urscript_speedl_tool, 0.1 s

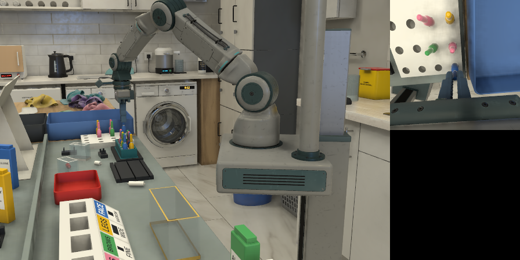R -288 303 1608, 0 100 1, -30 -1 95, 8. Base. Camera 381, 0 21 98, 100 1 0

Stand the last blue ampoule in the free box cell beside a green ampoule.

speedl(in_tool([-0.002, -0.007, -0.096, 0.00, 0.00, 0.00]), a=5)
rq_move(240)
set_base([0.000, 0.000, 0.00])
